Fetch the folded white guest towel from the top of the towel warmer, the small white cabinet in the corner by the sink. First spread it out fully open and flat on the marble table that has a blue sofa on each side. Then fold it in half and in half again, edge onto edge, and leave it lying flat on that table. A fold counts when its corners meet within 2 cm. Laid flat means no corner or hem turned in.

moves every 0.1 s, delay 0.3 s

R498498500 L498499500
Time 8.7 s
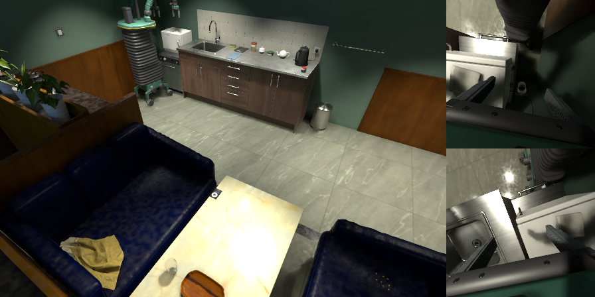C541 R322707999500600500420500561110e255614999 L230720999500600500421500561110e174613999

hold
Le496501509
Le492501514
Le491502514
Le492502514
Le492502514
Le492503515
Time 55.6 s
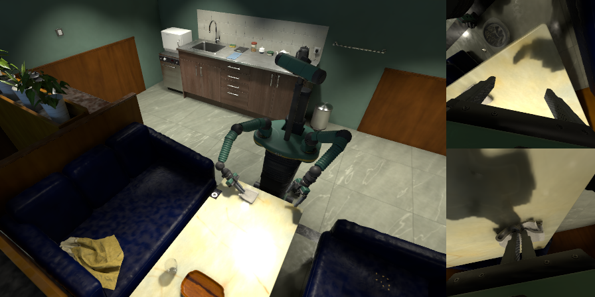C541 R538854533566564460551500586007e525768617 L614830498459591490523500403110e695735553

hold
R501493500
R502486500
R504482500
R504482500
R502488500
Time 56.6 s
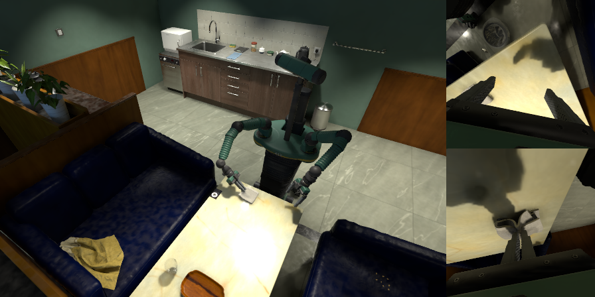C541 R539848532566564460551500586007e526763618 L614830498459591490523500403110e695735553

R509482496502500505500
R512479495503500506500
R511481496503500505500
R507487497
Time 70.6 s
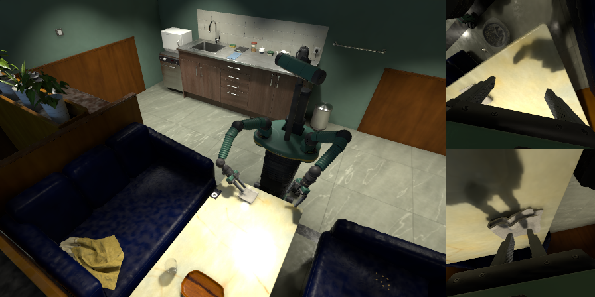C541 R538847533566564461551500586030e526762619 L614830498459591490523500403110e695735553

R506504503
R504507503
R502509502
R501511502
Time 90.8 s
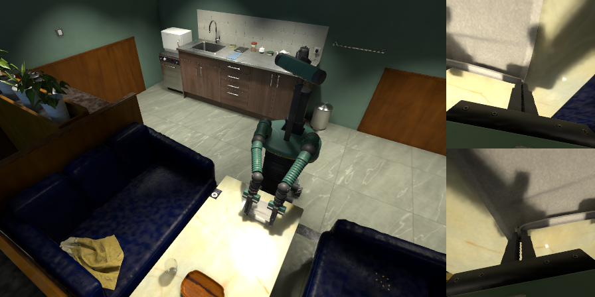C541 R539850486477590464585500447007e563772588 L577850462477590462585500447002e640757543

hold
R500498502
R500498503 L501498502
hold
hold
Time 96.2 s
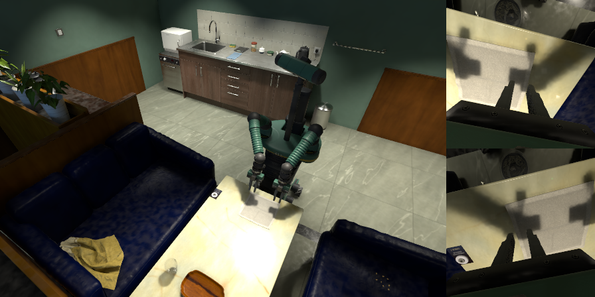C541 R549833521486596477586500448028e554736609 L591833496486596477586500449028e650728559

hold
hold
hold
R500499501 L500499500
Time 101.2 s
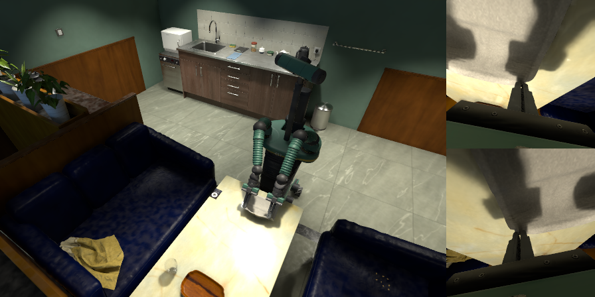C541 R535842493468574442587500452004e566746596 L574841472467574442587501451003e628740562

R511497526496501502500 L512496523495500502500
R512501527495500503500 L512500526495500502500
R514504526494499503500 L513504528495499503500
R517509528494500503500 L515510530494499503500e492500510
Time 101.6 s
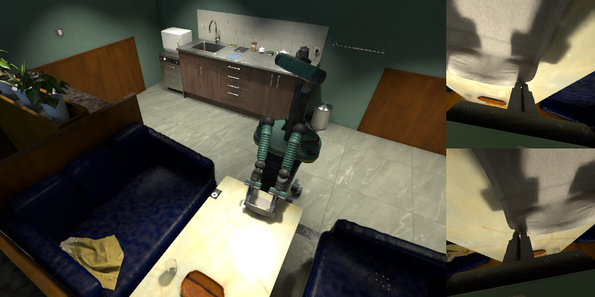C541 R540838500466571438588501452004e578737599 L578838479465570437588500452003e627733570

R518515530493500503500 L517516531494500503500e489506506
R516520527494499503500e484512495 L516520528494500503500e486512502
R512521523495499503500e479519493 L513522523495500503500e486516496
R509522518497500502500e480522491 L510522518496499502500e486519493
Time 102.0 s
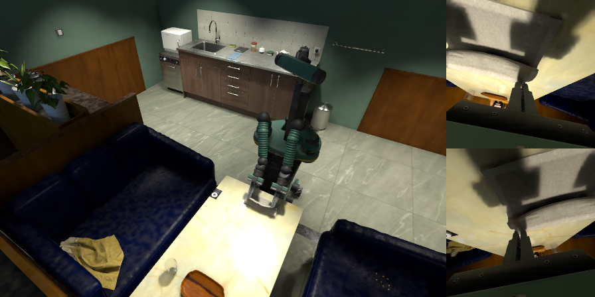C541 R545840512463564433587500451004e570733604 L584840491463563432588500452003e625731577

R507519514497500501500 L507519513497500501500
R504510508 L504510508
L502502503
hold
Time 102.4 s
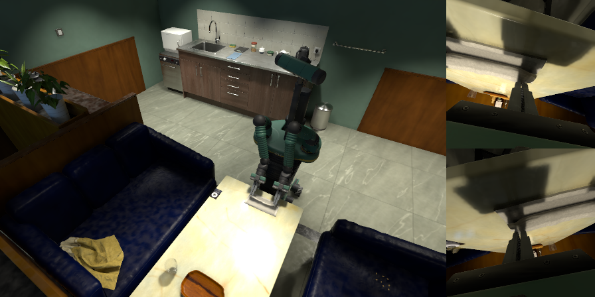C541 R551850523461557428588500452004e562741601 L590850501461556427588500452003e618738576

hold
hold
hold
R499498501500500501530 L502497500500499500531
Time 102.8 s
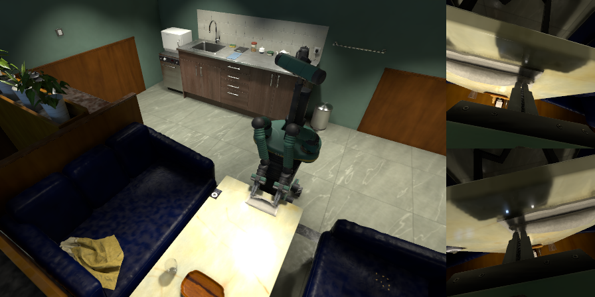C541 R552852524461556427588500452004e562742601 L591852503460556427588500452003e618739576

R497496502 L503496499
R497492503501500500500 L504492499501500500500
R497487503502500498500e494489511 L504487499502500499500
R498479502505501497500e494481518 L503479499505500498500
R498474502508501496500 L502474500508501496500
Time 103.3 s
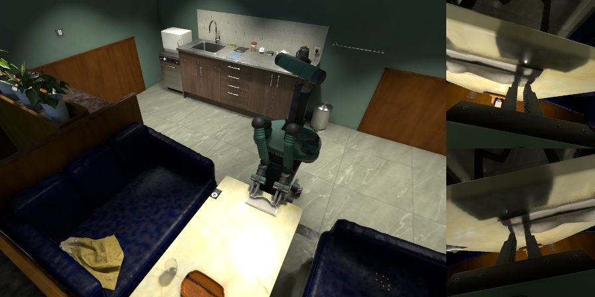C541 R551851524460556427588500452028e562742601 L591851502461556427588500453022e618738576

R499473504511501495500 L502473500511501494500
R499475506513501493500 L503475501513501493500
R500480506514501492500 L504480501513501493500
R500484505513501493500 L504484501512501493500
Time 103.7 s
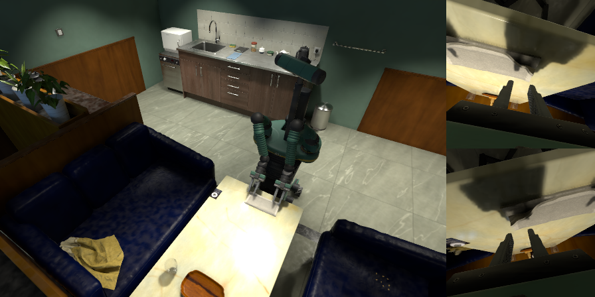C541 R550843525463564433587500452034e563730610 L592843502463564432588500452034e629726579

R500486503511502493500e509491508 L504487501512501493500
R500488503512502493500 L503489501513502492500
R501492506514501492500 L503492501514502492500
R502496507515501491500 L502494502515501491500
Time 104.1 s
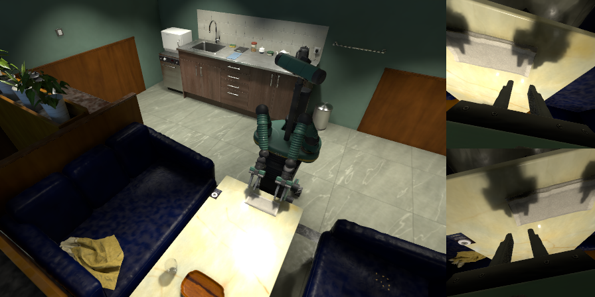C541 R550836527468577445587501450034e570724615 L594836502468577444587500451034e637720581

R503498507516501490500 L502496503515501491500
R503498507516501490500 L502496503516501491500
R503497507515501491500 L503497503514501492500
R502498504509500494500 L502497502509501495500
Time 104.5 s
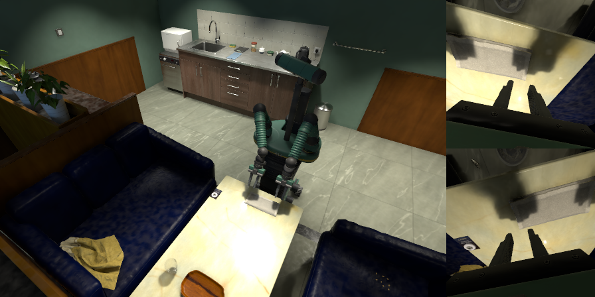C541 R550832528478590464585500448034e560726617 L595832502479591463586499449034e644720575

R501499502503500498500
hold
L501499502
hold
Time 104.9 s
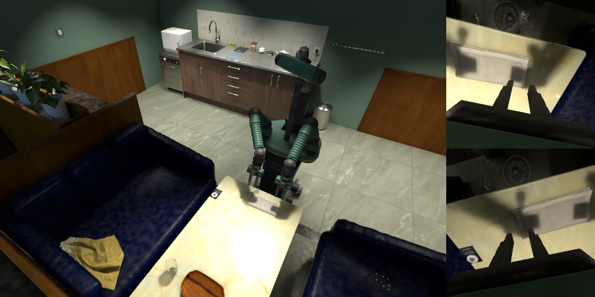C541 R551832530488597480585500448034e555731614 L595832502487597479585500448034e643723571

R507500494499492500500 L510499496499502500500
R517502485498480500500 L525498488498504501500
R525503478496471501500 L537498482497505502500
R528504476496469501500 L540498479497506503500
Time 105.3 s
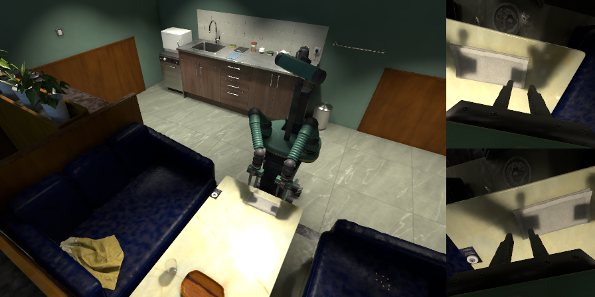C541 R551832530487597479586500448034e555731614 L596832502487597479585500447034e644723570

R528504476496469500500 L540498480497507503500
R527504476496469500500 L539498480497506502500
R527505477496469500500 L537498482497506501500
R529506478496469500500 L533499485498506501500
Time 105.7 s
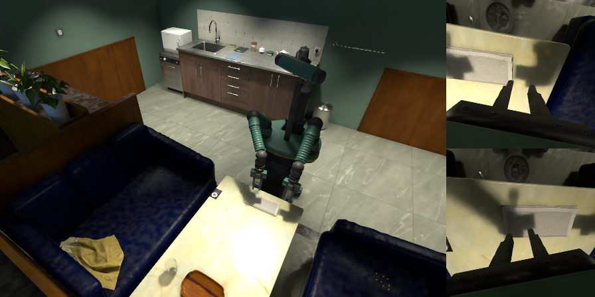C541 R559833522495596473598499481034e553735611 L608831496483596477581500442034e652721568

R530509479497468500500 L528499488498507501500
R532512480498468500500 L521498492499507501500
R533515480498469500500 L516498495500507501500
R534516481499469500500 L512498498500507500500
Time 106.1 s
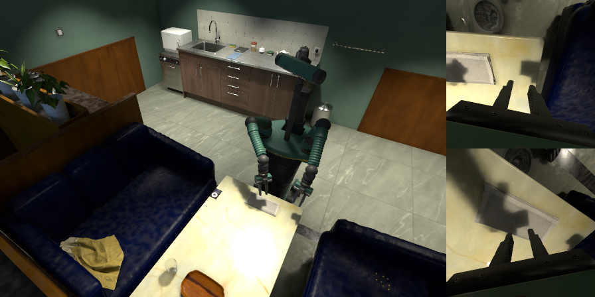C541 R573837511511595469595500532034e550748603 L625831487478594475575500433034e664721564

R532517482499470500500 L510498499499507500500
R530518484499473500500 L509498499500507500500
R523520488499479500500 L507498500500505500500
R514522493499486500500 L505498501500503500500
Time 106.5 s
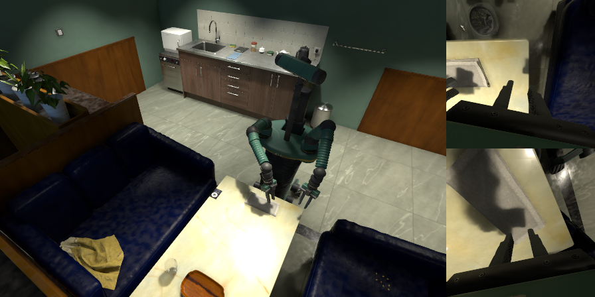C541 R585843503522594475575500566034e553761595 L631831485475594477568500427034e669722562

R506521497499493500500 L502498501
R502519500
R500513501
R499505501
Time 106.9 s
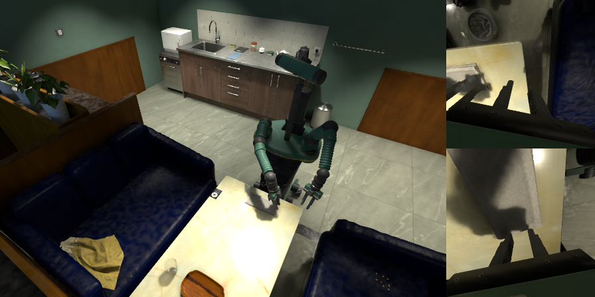C541 R595853497530594484549500587034e567779585 L635831484473594479562500422034e672723561

L500499501
hold
hold
hold
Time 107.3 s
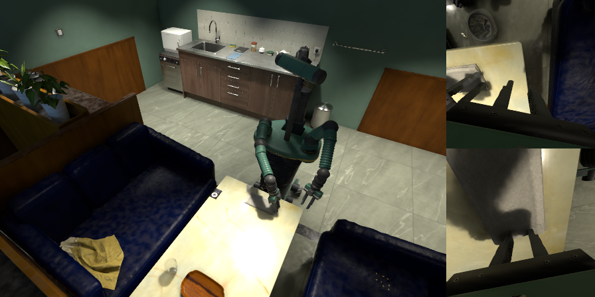C541 R596857497530594483548500588034e568780585 L635831484473594479562500422034e672723561

hold
hold
L499499500
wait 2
R499503501500500500466 L499498501
hold
R500503502
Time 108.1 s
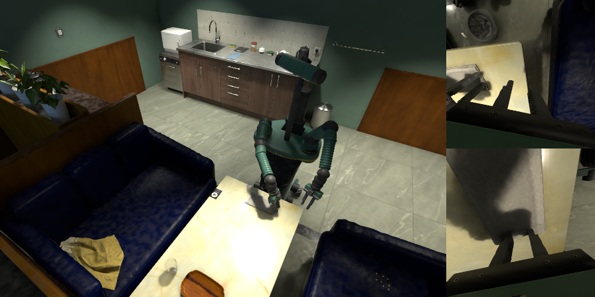C541 R596857497530594483548500588034e568780585 L635831484473594479562500422034e672723561

hold
hold
hold
R498496503
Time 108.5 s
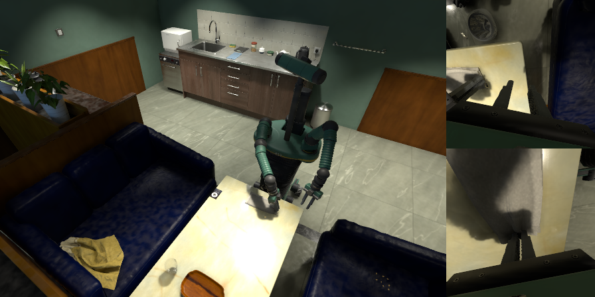C541 R595857497530594483548501588007e568780585 L634831484473594479562500422034e672723561

R496489504
R495484505
R495482505
R496487504
hold
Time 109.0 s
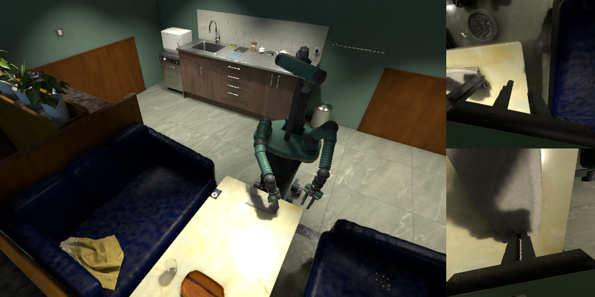C541 R594854497530594483548500588006e566777586 L634832484473594479562500422034e672723561

hold
hold
R489483508497500495500e474493509
R478469515495500490500
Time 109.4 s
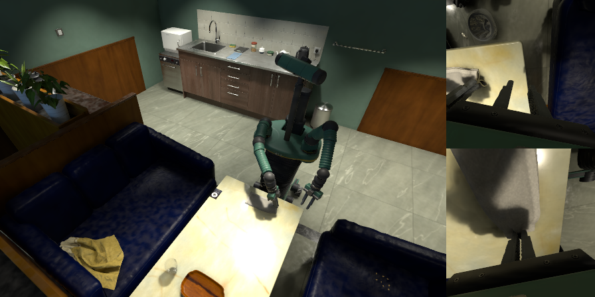C541 R593851498530594483548500588006e564775587 L634831484473594479562500422034e672723561

R470465519493500487500
R468472521492500485500
R466482522492500484500
R465491523491500484500
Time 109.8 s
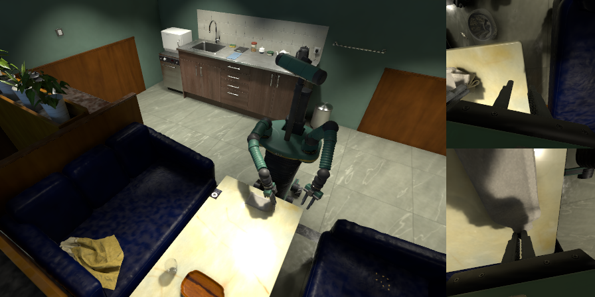C541 R586842502540589478549500587006e548770595 L634831484473594479562500422034e672723561

R466501522491500484500
R468508521492500485500e467537532
R472514519493500486500
R475518516494500489500
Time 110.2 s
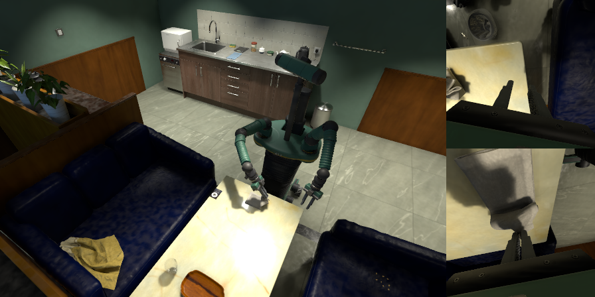C541 R574838510556577468549501587006e533771607 L634831484473594479562500422034e672723561

R480520513495500491500
R486519511496500493500
R492512506
hold
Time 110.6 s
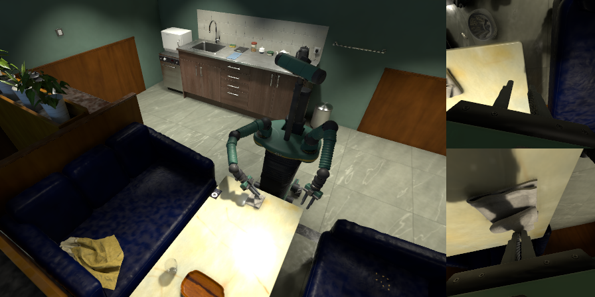C541 R562845517569562462549500587006e521786620 L634831484473594479562500422034e672723561

hold
hold
R500498501500500500500
hold
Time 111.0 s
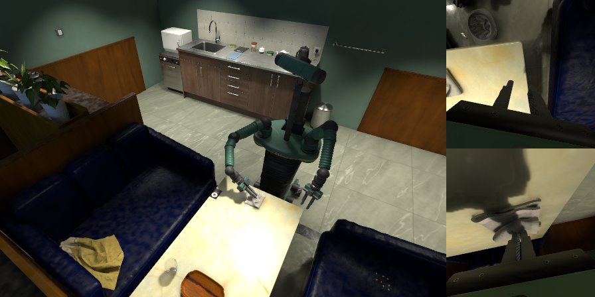C541 R559849519571557460549500587006e520793623 L634831484473594479562500422034e672723561

hold
R501499501500500500534
R500498501
hold
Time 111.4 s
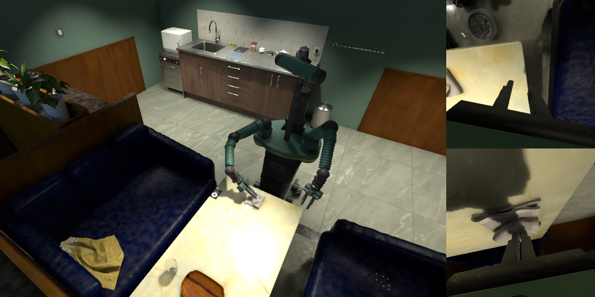C541 R559849519572557460549500587006e520793622 L634831484473594479562500422034e672723561

hold
hold
hold
hold
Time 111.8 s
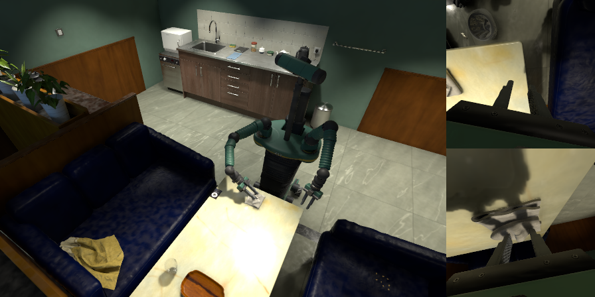C541 R559849519572558460549500587040e520793622 L634831484473594479562500422034e672723561

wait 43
R500499501
R498499502
R494499505
R490500507
R487501508
R487501509
R486501509
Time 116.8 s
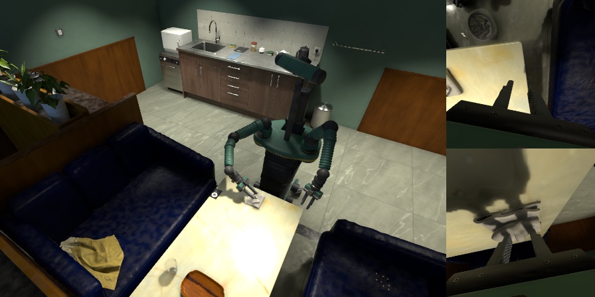C541 R557849521571558460549500587040e520793624 L634831484473594479562500422034e672723561

R486501509
R486499509 L495499503500499500500
R487497508 L485499506500497500500
R486494508 L471498510500493500500
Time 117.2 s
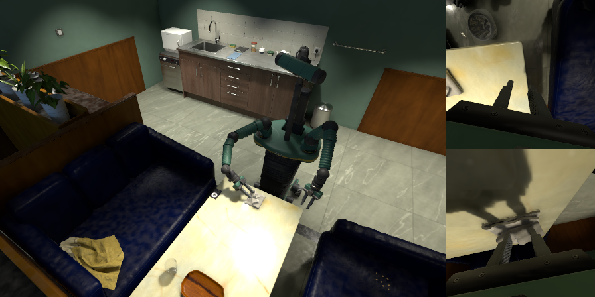C541 R551850524572557460549500587040e519794625 L634831484473594479562500422034e672723561

R486491509 L458498514500490500500
R488488508501502501500 L453498516500489500500
R492488506503505503500 L458498517500490499500
R495489504506508506500 L466498516501492499500
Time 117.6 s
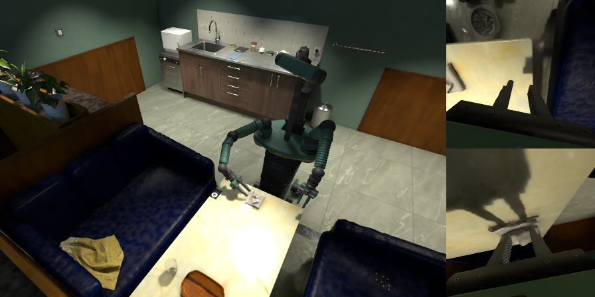C541 R545849527571558460549500587040e518793627 L626832487475594477567500426034e668722562

R499489503508511508500e494474512 L472499516501495499500
R500489502509513509500e497467509 L475499516501496499500
R501489502509514509500e500463507 L476499516502496499500
R501489502509514509500e505458501 L476499516502496499500
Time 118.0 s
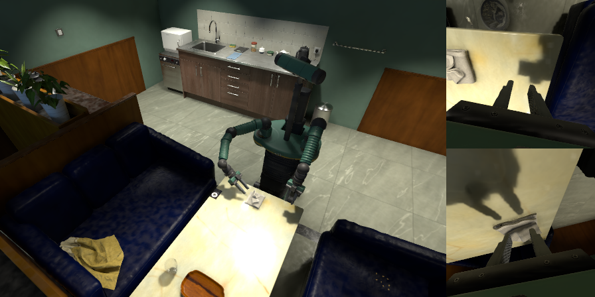C541 R542845529564564458556498583040e515787632 L609831494479594475577500436034e655721566

R501489502509513509500e509457498 L476498515502496499500
R501490503509513509500e513458495 L477499516502496499500
R501489503509513510500e517459492 L477499515501496499500
R501489503510513510500 L476499515501496499500
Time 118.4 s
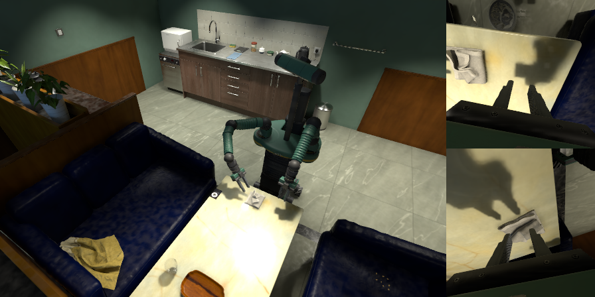C541 R542841530546577456572496569040e515771635 L598831500482595476580500440034e648721570

R501488503510513509500 L476499515502496499500
R501490503507511507500 L481499512502496499500
L491499507
hold
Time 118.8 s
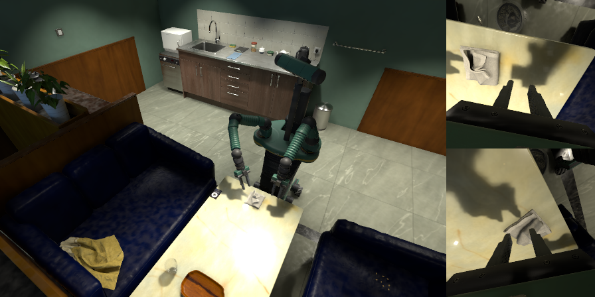C541 R542837531525589461586499552040e524750631 L586832507486596478584500446034e639723573

hold
hold
hold
hold
R501498500 L502498500
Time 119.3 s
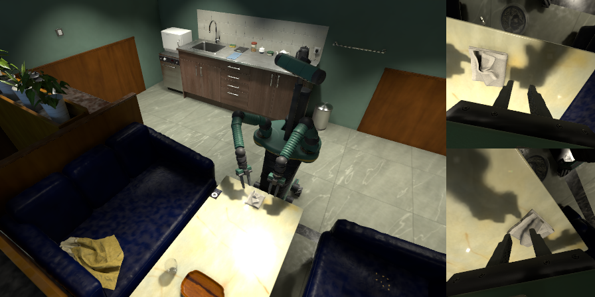C541 R542836531520591463588500547040e527746630 L584832509487597478585500448034e637724574

L503498500
hold
hold
hold
R486497518501505501500 L490507499501502499466
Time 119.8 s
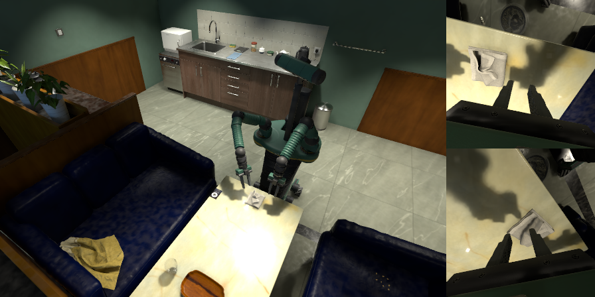C541 R542836531520591463588500547040e527746630 L584832509487597478585500448034e638724574

R470495535502510501500 L480515498503503498500
R462494543502512501500 L475519499504504497500
R462495542502511500500 L475518499504504497500
R465495540503511500500 L476518499504504497500
R469496536503510501500e499493526 L478519499504503498500
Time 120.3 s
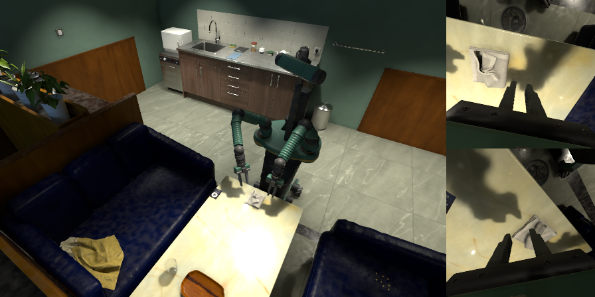C541 R534835540516591462592500539040e527740640 L579836508488598481584500445007e632730569

R479496525502507501500e499496518 L484521501503502499500
R489497514 L489522502
R496498506501501500500 L490520505
L489515507
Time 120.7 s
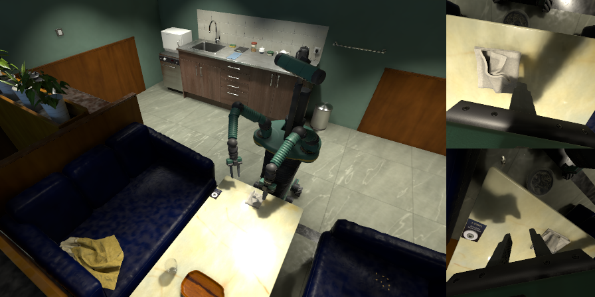C541 R519834556509593463597500525040e527737651 L569845508492599488581499441000e624742564

L486508509
L483502511
L481499513500501500500
L481498513
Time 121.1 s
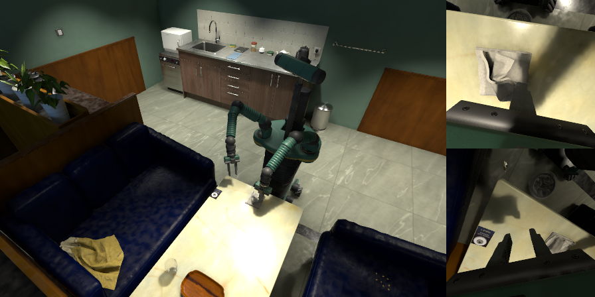C541 R517833558509593464597500523040e527736652 L564853510492599489580500441000e620747564

L481499513
L482499512
L481499512
L482498513
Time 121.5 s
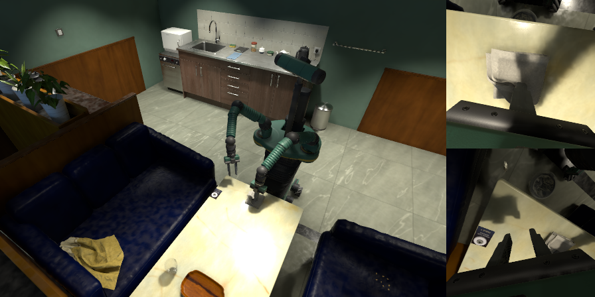C541 R517833558509593464597500523040e527736652 L555853515492599489580499440000e616751567

L482496513
R502498500 L485491511
R503498499 L491482508
R505498497499499500500 L500473504499499501500
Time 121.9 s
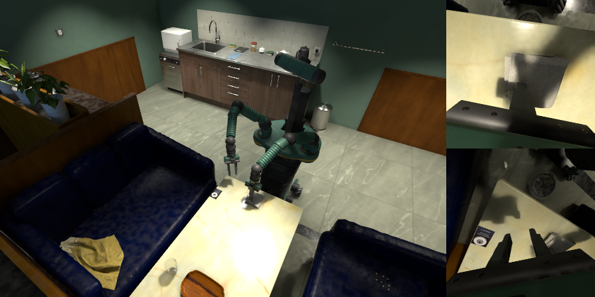C541 R517833558509593464597500523040e527736652 L547853520492599489580499440000e612754569

R512498491499496500500 L517471499499499502500
R520498485499494500500 L533474495498498502500
R525498480498493500500 L546479492497497502500
R528498478498492500500 L553483490497497502500
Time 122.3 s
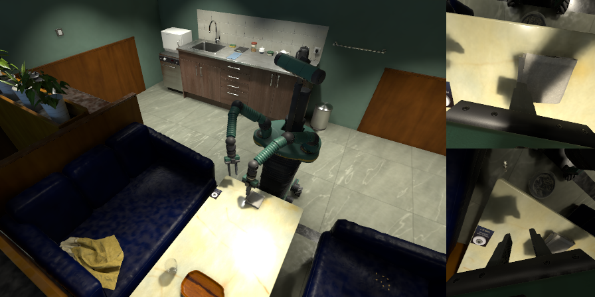C541 R518833558509593464597500523040e527736652 L544847523492599488580499440000e612752571

R528498477498491499500 L555484490497497502500
R528498477498490499500 L555485490497497502500
R528498478498491499500 L554485490497497502500
R527498480498492500500 L550486491497497501500
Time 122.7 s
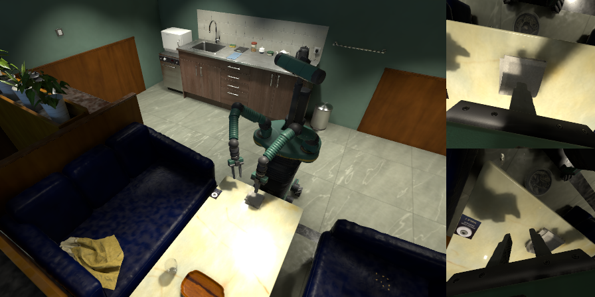C541 R529833549514592463594500535040e527739644 L563837519488598483583500444000e627731575

R517498487499495500500 L532490495
L513496498
R500499500
R500499501499500500500
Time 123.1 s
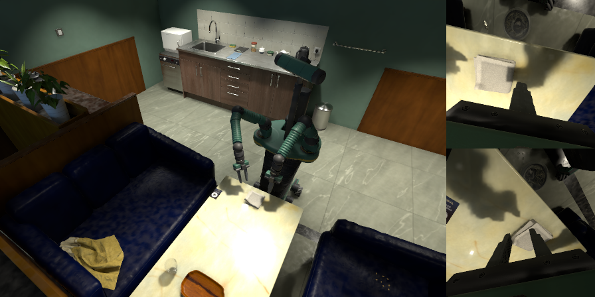C541 R540833539519591463589500546040e527742637 L584832515486597478585500447000e639721578

R501498501
hold
hold
R500503494500494500520
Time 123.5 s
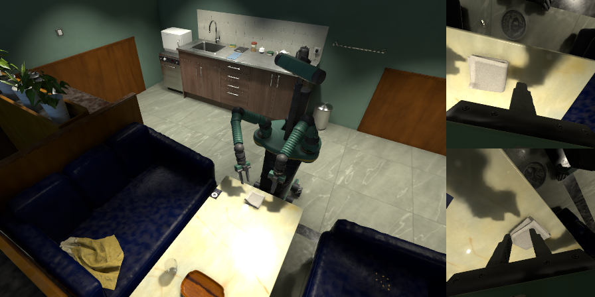C541 R540833539520591463588500547040e527742637 L585832515487597478585500447000e639721578

R500507489500488500500
R501509486500485500500
R501509486500485501500
R502509486500485501500
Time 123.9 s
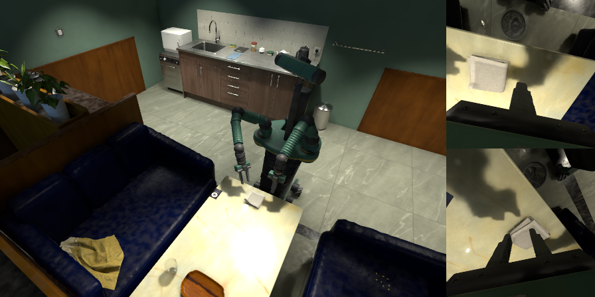C541 R540834538521591463587500550042e526743636 L586832515487597478585500447000e639721578

R501509486500485500500e497530480
R501509486500486500500
R500508488500487500500
R501504493499491501500
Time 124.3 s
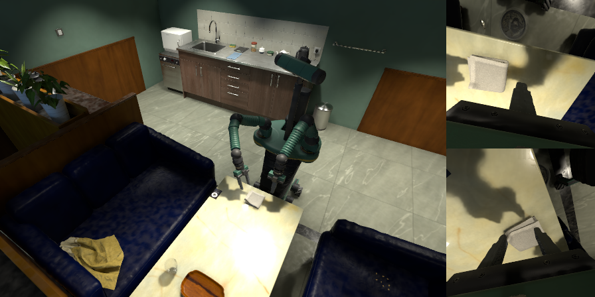C541 R540839531529591470572500570060e523757626 L585832515487597478585499447000e639721578

R501500498499497501500
R501498500
hold
hold
